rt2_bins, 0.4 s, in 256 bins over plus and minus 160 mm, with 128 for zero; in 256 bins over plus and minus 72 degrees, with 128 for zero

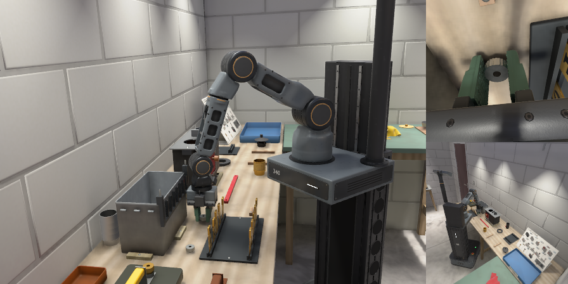R 447 -120 22, 0 0 -100, -74 67 0, 25. Base. Camera 1008 897 594, -50 -83 -26, -85 53 -4

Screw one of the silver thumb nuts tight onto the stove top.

0 120 130 184 128 128 128 221 128 128 128
